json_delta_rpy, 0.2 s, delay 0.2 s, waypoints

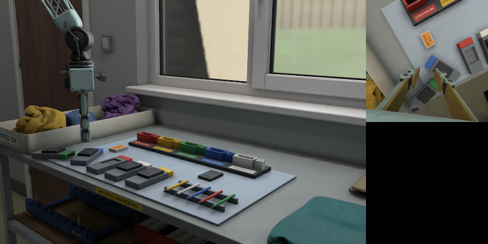R 405 -501 84, -2 -3 -100, -58 -81 4, 52. Base. Camera -406 -1681 439, 74 64 -22, 66 -75 0

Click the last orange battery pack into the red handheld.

{"arm": {"position": {"x": 85.7, "y": -48.8, "z": -13.5}, "rotation": {"roll": 1.9, "pitch": -0.8, "yaw": 31.1}}, "base": {"forward": 0.0, "left": -0.5, "turn_left": 0.0}}
